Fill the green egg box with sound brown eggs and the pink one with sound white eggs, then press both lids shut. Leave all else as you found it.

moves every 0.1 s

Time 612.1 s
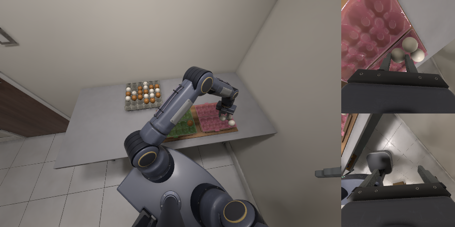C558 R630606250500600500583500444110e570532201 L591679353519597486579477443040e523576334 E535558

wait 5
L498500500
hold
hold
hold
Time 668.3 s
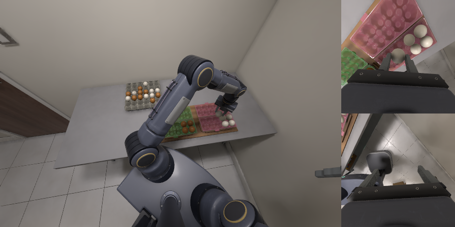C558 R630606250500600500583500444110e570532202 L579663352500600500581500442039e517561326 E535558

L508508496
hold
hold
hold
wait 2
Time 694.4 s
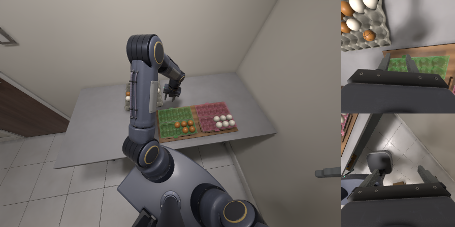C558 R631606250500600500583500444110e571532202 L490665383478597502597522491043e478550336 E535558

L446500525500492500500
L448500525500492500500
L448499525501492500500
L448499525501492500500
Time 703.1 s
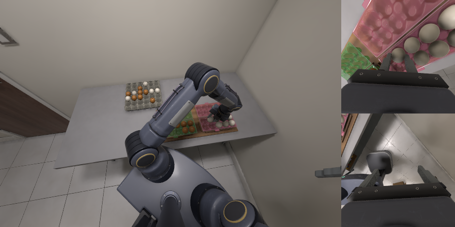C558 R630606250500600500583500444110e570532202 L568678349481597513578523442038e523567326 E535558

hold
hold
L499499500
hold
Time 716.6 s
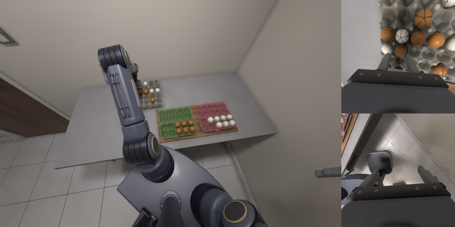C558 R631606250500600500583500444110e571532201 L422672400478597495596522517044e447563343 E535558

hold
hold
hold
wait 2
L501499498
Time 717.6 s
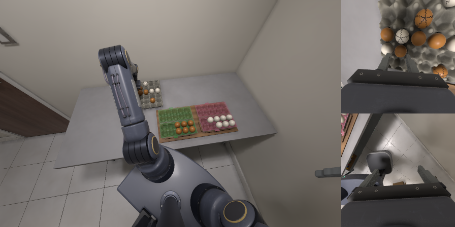C558 R631606250500600500583500444110e571532201 L422672400478597496596523517044e447563344 E535558

L500514499501500500500
L500518499
L500517499
L500512500
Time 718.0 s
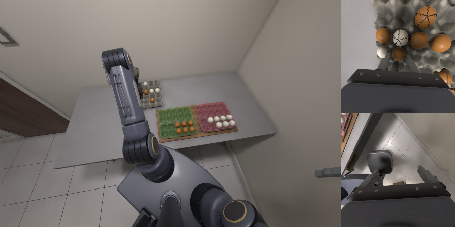C558 R631606250500600500583500444110e571532201 L422679400478597496596523517044e447567346 E535558

L500507499
hold
hold
L499499499500501500497
hold
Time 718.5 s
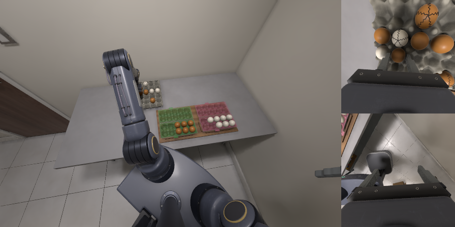C558 R631606250500600500583500444110e571532201 L422680400478597496596523517044e447568347 E535558

hold
hold
L501499499500500500497
hold
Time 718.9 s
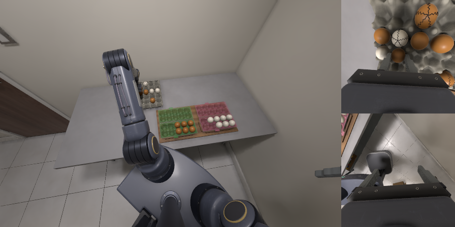C558 R631606250500600500583500444110e571532201 L422680400478597496596522516038e447568347 E535558

L500499499500500500497
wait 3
L500497499
L500493499
L500487499
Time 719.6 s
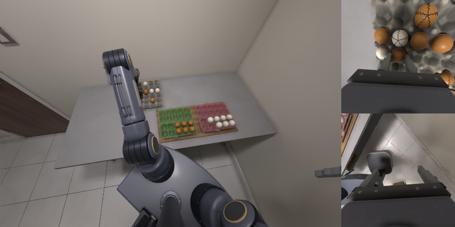C558 R631606250500600500583500444110e571532201 L422679400478597496596523516037e447567347 E535558

L500479499
L501466498500501500500
L504455496501503500500
L514456488500506500500
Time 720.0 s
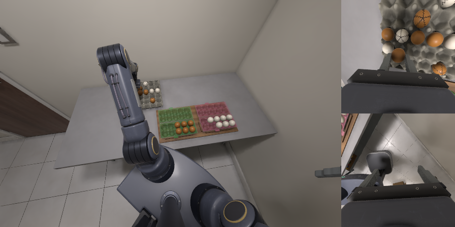C558 R631606250500600500583500444110e571532201 L423667399478597498596522514037e448559341 E535558

L524467478500509500500
L532482471500512500500
L536492468500514500500
L539498465499513500500
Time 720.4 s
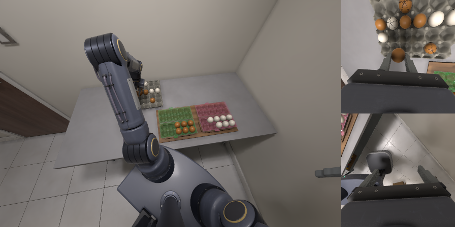C558 R631606250500600500583500444110e571532202 L435658389477597501597523499037e451548330 E535558

L540500464500512500500
L540501464500511500500
L541501463500511500500
L541500463499510500500
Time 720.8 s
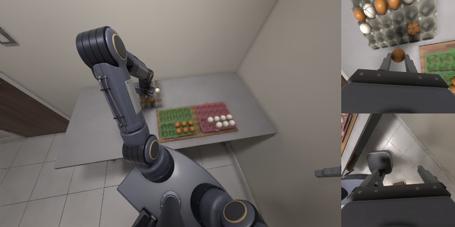C558 R631606250500600500583500444110e571532202 L452658375477597505596523482037e454541322 E535558

L541500464499510500500
L542501463499511500500
L542501463500511499500
L541501463500511499500
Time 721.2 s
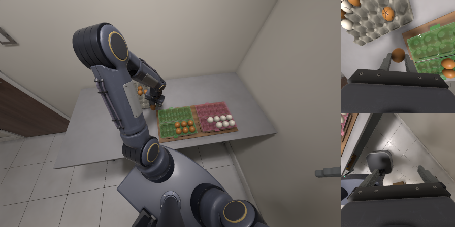C558 R631606250500600500583500444110e571532202 L470659360478597508592523468037e457538317 E535558

L540501463500511500500e507497496
L541501463499511500500
L541501464499512500500
L538503467500512500500
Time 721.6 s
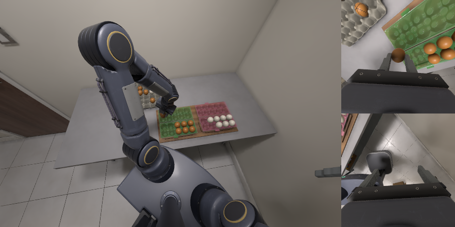C558 R631606250500600500583500444110e571532202 L487659346480597511585523453037e462537316 E535558

L532506471500511499500
L523509479499508499500
L514511487
L507508493500502500500
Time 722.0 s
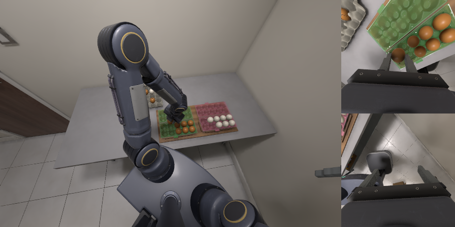C558 R631606250500600500583500444110e571532202 L498663337481597513579523444037e470538319 E535558

hold
L499499499500500499500
hold
hold
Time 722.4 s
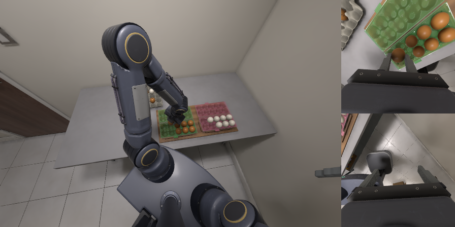C558 R631606250500600500583500444110e571532202 L498663336482597513579522443037e471538320 E535558

hold
hold
L499500500
L498500500
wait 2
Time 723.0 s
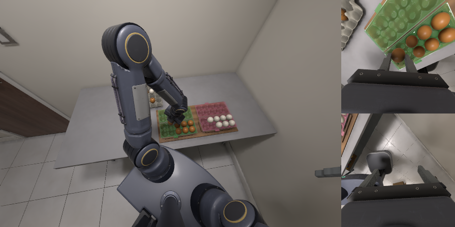C558 R631606250500600500583500444110e571532202 L498664336482597513579522443037e471538320 E535558

hold
L499507499
L499515500
L499525500500500501500
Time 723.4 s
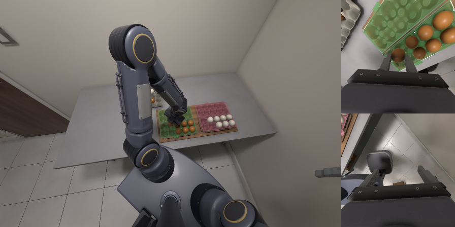C558 R631606250500600500583500444110e571532202 L498668337482597513579522443037e474540322 E535558

L500530500
L499527499
L499519499500500500506
L499510499
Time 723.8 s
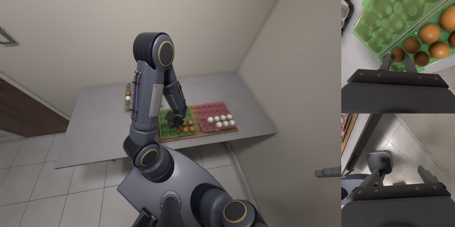C558 R631606250500600500583500444110e571532202 L498678336481597513579523443037e485546329 E535558

hold
hold
hold
hold
L499491500
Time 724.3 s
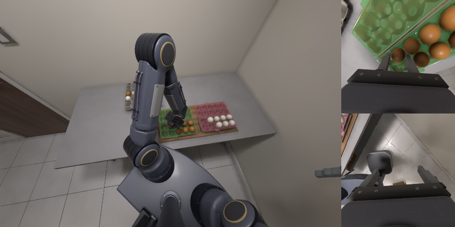C558 R631606250500600500583500444110e571532202 L498679336481597513579523443043e487546329 E535558

L497482501
L489472507500498499500
L479468514500495500500
L469476521500490500500
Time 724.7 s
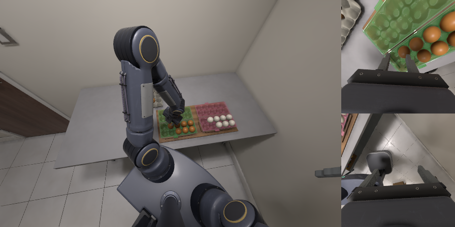C558 R631606250500600500583500444110e571532202 L494668339481597513581523446043e473540323 E535558

L463488525500487500500
L458496529500487500500
L456499531500489500500
L454500531500489500500
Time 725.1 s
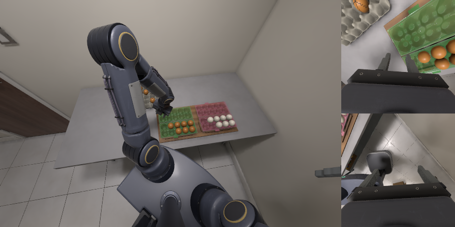C558 R631606250500600500583500444110e571532202 L477666351480598509589522460043e462539321 E535558

L455499531501489500500
L454499532501489500500
L455499531501490501500
L454500532500490501500
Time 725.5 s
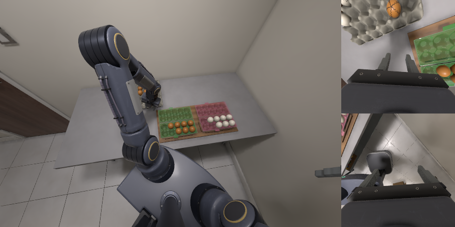C558 R631606250500600500583500444110e571532202 L459666364479597506594522475043e456541323 E535558

L454500532500490500500
L454499532500490500500
L455499531501490500500
L455499532501489500500
